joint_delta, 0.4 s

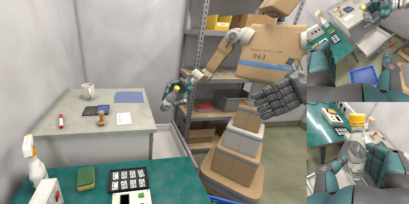R joints -4 25 114 -3 -46 89, 583 -414 979, 89 -21 -40, 1 -87 49, 52, tips 0 -44 180, 43 34 183, 14 34 183, -14 34 183, -43 34 183. L joints 39 13 91 63 -94 35, 606 26 1105, 19 -78 -59, -98 -13 -14, 156, tips 0 97 180, 43 -93 183, 14 -93 183, -14 -93 183, -43 -93 183. Torso joints 598. Camera 1381 16 1362, -75 -52 -42, -59 81 4

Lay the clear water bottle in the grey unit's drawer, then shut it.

R523457435499407372486t500512498i500495499m500495499r500495499l500495499 L500500501499500500500
